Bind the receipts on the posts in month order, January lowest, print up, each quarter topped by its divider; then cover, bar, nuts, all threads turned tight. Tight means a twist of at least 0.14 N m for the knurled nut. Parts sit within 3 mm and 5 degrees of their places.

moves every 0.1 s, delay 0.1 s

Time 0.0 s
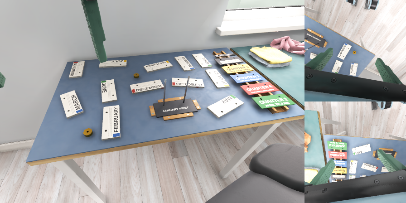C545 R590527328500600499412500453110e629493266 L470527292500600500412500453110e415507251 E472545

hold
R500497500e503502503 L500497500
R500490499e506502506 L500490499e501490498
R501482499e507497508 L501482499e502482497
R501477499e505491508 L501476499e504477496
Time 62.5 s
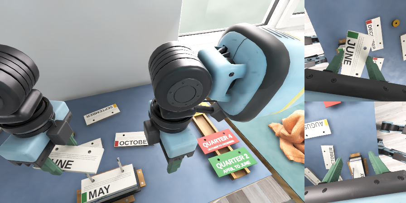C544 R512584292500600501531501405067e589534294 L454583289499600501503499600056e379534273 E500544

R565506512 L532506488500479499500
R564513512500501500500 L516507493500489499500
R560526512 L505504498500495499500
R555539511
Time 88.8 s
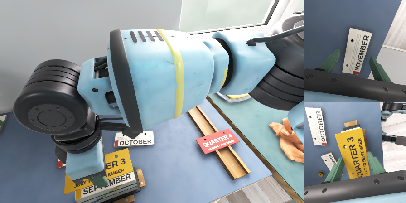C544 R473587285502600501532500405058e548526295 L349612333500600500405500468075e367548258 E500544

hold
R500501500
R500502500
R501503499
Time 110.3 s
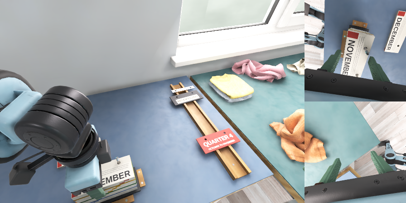C544 R609609281500600500487500401077e647545214 L469595283500600501470499595070e392545284 E500544

L507474513500503500505
L517470528500506501500
L527476543500510500500
L533489553500513500500e535492517
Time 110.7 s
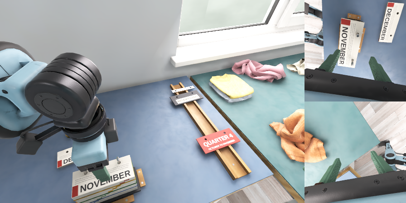C544 R609609281500600500487500401077e647545214 L475584292500600501476499597075e396541287 E500544

L535505557500514500500e540499517
L533525554500513500500e540512515
L530542550500512500500e538521512
L524552541501510500500e533524508
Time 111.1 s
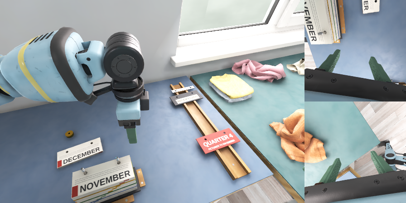C544 R609609281500600500487500401077e647545214 L490590316500600499496501600075e413541294 E500544

L518555531502507500500
L510543517501504499500
L504527506501502499500
L500512502
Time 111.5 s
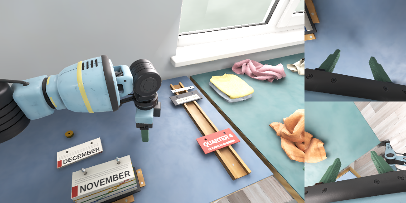C544 R609609281500600500487500401077e647545214 L496609327500600499506501600075e425552296 E500544

L500505500
hold
hold
B500500501
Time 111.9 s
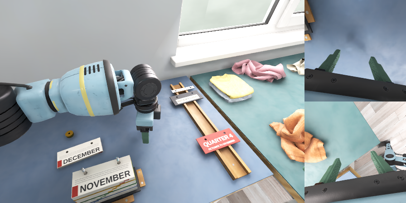C544 R609609281500600500487500401077e647545214 L497611327500600500506500600075e425553296 E500544

B500500508
B500500521
B499500537
B499500550
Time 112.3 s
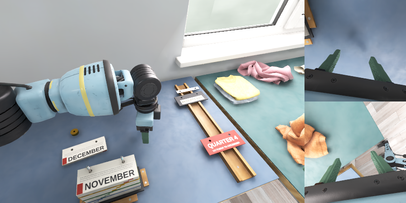C544 R609609281500600500487500401077e647545212 L496611327500600500506500600075e427553297 E500544

B499499560
B499499565
B499499569
B499500569
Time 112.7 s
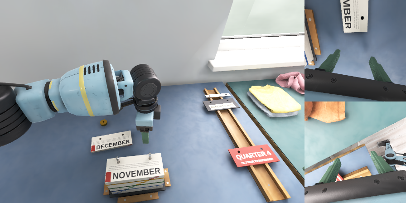C544 R609609281500600500487500401077e648545210 L496611327500600500506500600075e428553298 E500544

B498500566
B498499558
B499499547
B500500534
